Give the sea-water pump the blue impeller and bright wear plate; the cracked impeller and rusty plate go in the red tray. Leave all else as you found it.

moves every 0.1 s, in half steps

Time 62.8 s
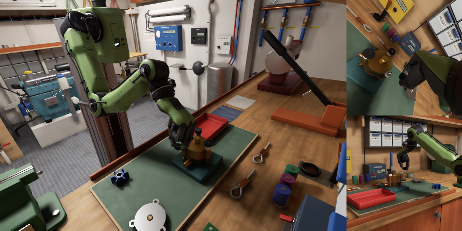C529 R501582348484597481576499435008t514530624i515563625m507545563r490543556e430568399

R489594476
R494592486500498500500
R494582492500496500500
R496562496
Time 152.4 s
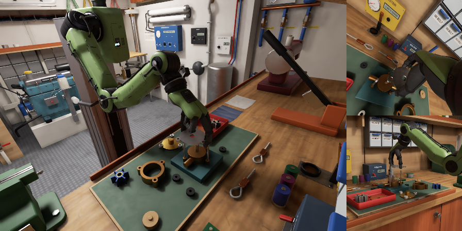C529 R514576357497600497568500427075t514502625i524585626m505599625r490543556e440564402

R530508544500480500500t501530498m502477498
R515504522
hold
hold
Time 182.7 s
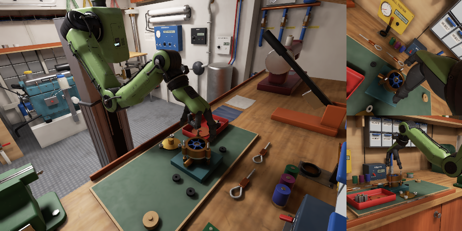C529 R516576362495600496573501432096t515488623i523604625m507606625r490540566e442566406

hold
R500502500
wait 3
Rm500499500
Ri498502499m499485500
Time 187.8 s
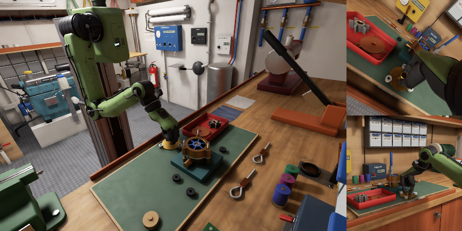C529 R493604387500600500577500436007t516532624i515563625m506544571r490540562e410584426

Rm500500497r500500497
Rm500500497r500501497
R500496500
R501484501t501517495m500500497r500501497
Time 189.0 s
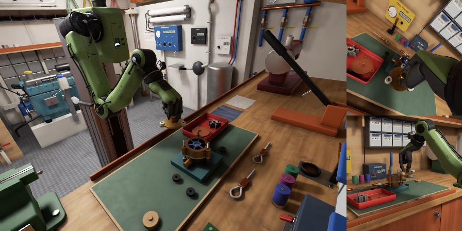C529 R498575382500600500571500430007t515532624i517563626m507545563r490543556e429576414

R559478432500508500500
R564494426500508500500
R563500428500506500500
R552508439499504499500
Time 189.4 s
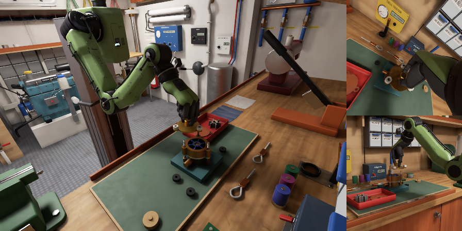C529 R511572367499600500567501426007t515532624i517563626m507545563r490543556e440568407

R538516456
R519514476
R505504491
hold
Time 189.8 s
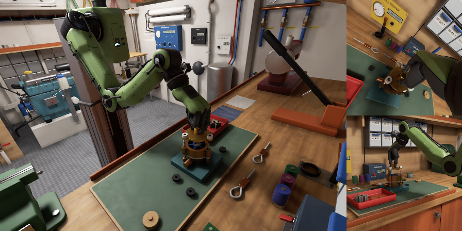C529 R516575361500600500567500426007t515532624i517563626m507545563r490543556e443565405

Rt504517494
hold
hold
R496502499504510496500
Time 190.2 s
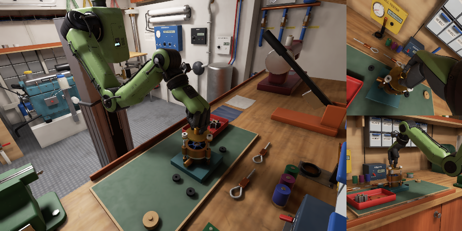C529 R516575361500600499567500426007t517532624i517563626m507545563r490543556e442565405

R494508497507518493500
R496516499505514494500
R497520500503506497500
R499514501
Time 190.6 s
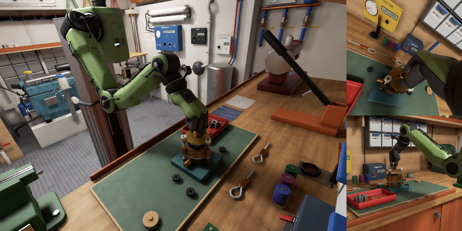C529 R515578361504600503560500420007t517532624i517563625m507545563r490543556e440566405

hold
hold
R499498501
hold
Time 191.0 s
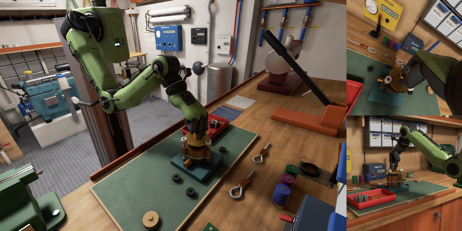C529 R515579361504600503560500420007t516532624i517563625m507545563r490543556e440567405

hold
hold
R499496501
hold
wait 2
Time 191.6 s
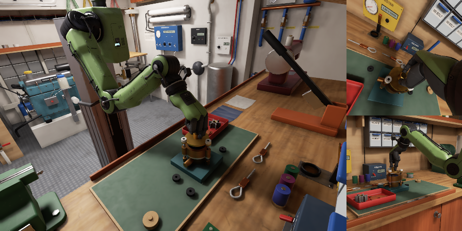C529 R515579361504600503560500420007t516532624i517563625m507545563r490543556e440567405

R499508501
R499520501
R499524501
R499520501
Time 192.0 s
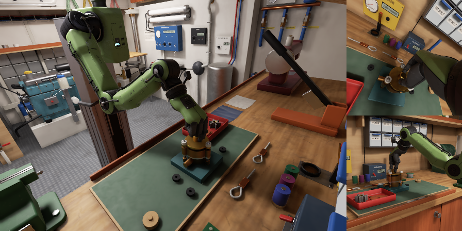C529 R515582361504600503560500420007t516532624i517563625m507545563r490543556e439568406

R499510501
R499502501500502500500
hold
hold
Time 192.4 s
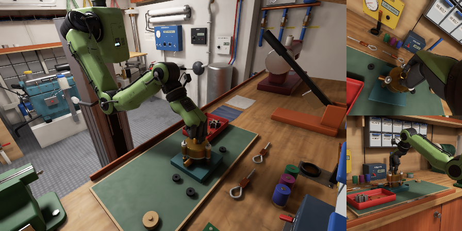C529 R515584361504600503560500420007t516532624i517563626m507545563r490543556e438568406

R499500501500500500500t503513496i501487496
Rt501504499i500496499
Rt500499500i500501500
Rt500498500i500502500
R500500500t500497500i500503500
Rt500496500i500503500
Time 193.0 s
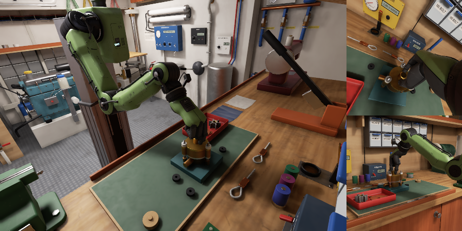C529 R515584361504600504560500420011t516529624i516566626m507545563r490543556e438568406

Rt500495500i500504500m500499505r500498504
Ri499502500m500500506r500499505
Rm500500506r500499505
Rt499499500m500500506r500499505
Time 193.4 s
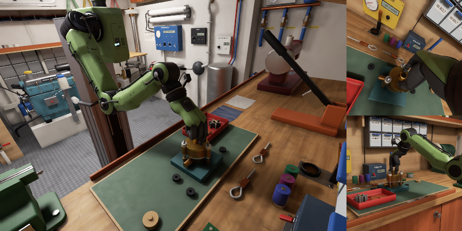C529 R515584361504600504560500420017t516525624i516569626m507544570r490542561e438568406

Rm500500502r500499504
Rm500500502r500499503
R500496500m500500502r500499502
R500472500
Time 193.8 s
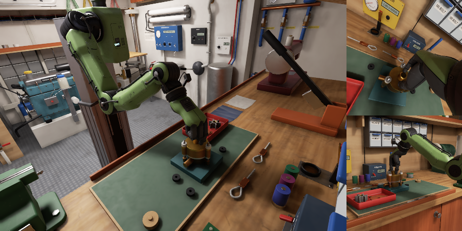C529 R515583361504600504560500420017t515524624i516569626m507544573r490540566e438568406

R503450503499498501500
R525454512499488501500m500499501
R548474525497478503500
R568490532497470503500
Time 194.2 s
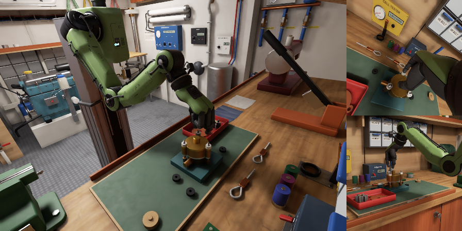C529 R521575364503600502568500427017t515524624i516569626m507543574r490540566e444565406

R577504537496468502500
R571530535496470502500
R561558531497474503500
R548580525499480501500
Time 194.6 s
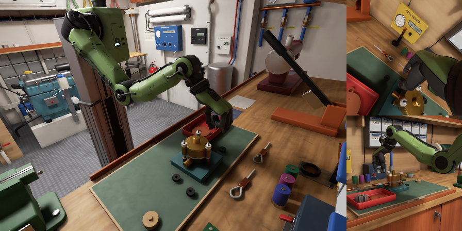C529 R535583371500600501582501442017t515524624i516569626m507543574r490540566e453561412

R536590519499486499500
R523584513499490499500
R512568508
R504538504
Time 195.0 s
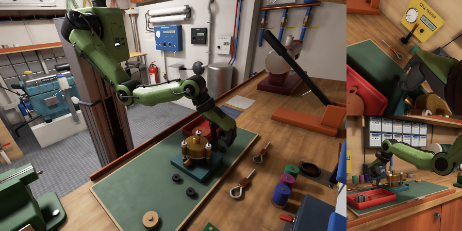C529 R540599373500600500585500448017t515524624i516569626m507543574r490540566e454563415

R501514501
hold
R500500500500500500500
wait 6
R501500499
hold
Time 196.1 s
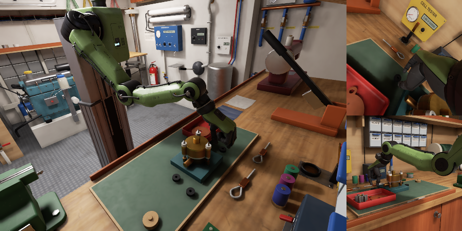C529 R540600373500600500585500447017t515524624i516569626m507543574r490540566e454563416

hold
hold
R504516504500498500500
R507532507500496500500
R505536507
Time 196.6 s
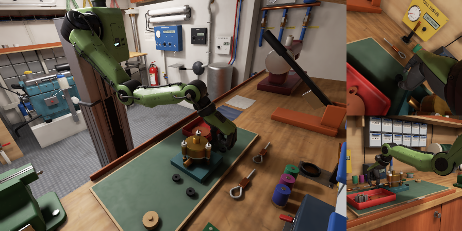C529 R541603373500600500586500448017t515524624i516569626m507543574r490540566e454563416

R503528503
R500514500
R500504500
hold
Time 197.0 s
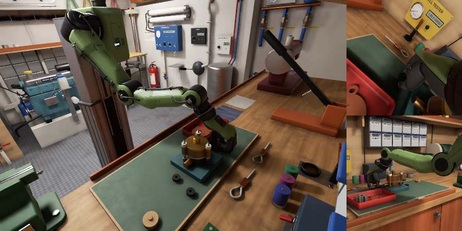C529 R541606374500600500586500449017t515524624i515569626m507543574r490540566e454563416

hold
Rt500505500i500494500
hold
Rt500505500i500493499
Rt500504500i500492499
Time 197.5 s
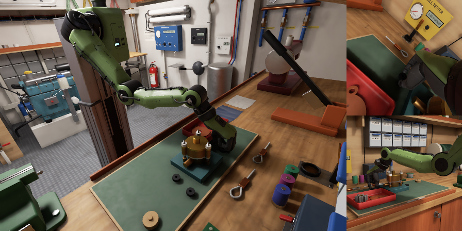C529 R542606374500600500586500449011t515528624i515566626m507543574r490540566e454563416

Rt500502500i500494499
Rt501510497i502488496m500500498r500501498
Rt502517494i503481493m500500497r500500497
Rt502520493i503480493m500500497r500500497
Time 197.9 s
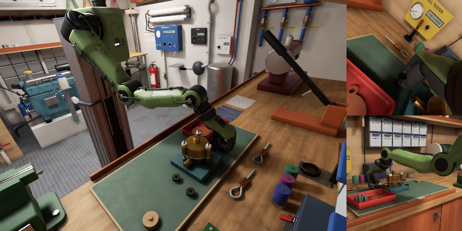C529 R541606374500600500586500449009t515529624i515563625m507543572r490541564e454563416

Rt502520493m500500497r500500497
Rm500500497r500500497
Rt502519494m500500497r500500497
Rm500500497r500501497
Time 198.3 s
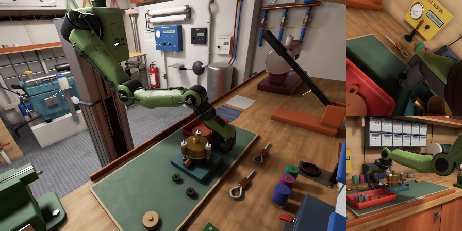C529 R541606374500600500586500449008t515530624i515563625m507543569r490540561e454563416

hold
R500494500m500500497r500501498
R500480500
R499458499m500500497r500501498
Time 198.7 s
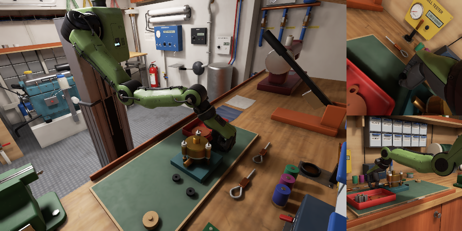C529 R541606374500600500586500449008t515530624i515563625m507544566r490542558e454563416

R493438499500502500500
R484424499500504500500
R476416497500506500500m499501499r500501499
R467416497500506500500
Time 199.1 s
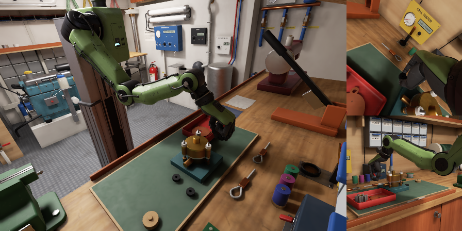C529 R539592373500600500585500447008t515530624i515563625m507544563r490542556e453563415

R459418498500508500500
R446432497501512501500
R430452493501516501500
R427480494501516501500
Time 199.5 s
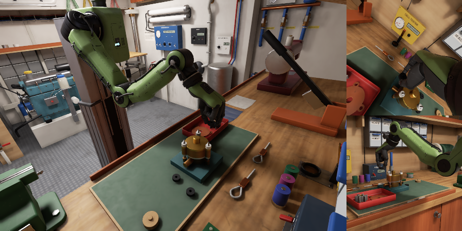C529 R527576372501600500580499440008t515530624i515563625m506544563r490543555e449565412

R437504495501514501500
R457512496501510501500
hold
hold
